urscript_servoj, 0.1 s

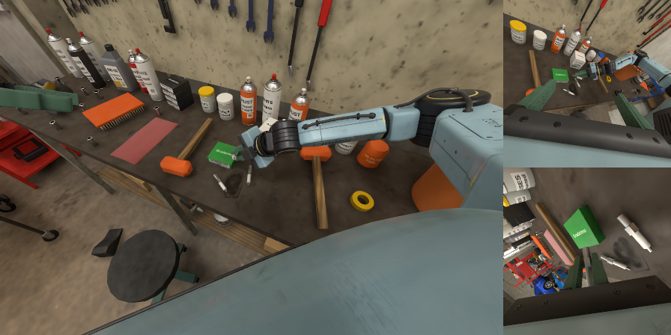R joints 65 51 -94 114 33 -36 -31, 478 -122 97, 55 47 -69, -66 -25 -70, 17. L joints 49 44 -21 106 -73 81 -9, 449 163 377, 12 -87 -47, -87 -32 37, 110. Torso joints 406. Camera 90 -26 549, 56 -21 -80, -36 -93 0
servoj([1.1410, 0.8892, -1.6482, 1.9821, 0.5821, -0.6326, -0.5347]) # right
rq_move(215) # right
servoj([0.8551, 0.7732, -0.3590, 1.8536, -1.2691, 1.4221, -0.1539]) # left
rq_move(0) # left
set_torso([0.406])

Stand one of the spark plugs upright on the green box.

servoj([1.1251, 0.8093, -1.5685, 1.8728, 0.7247, -0.6859, -0.3486]) # right
rq_move(255) # right
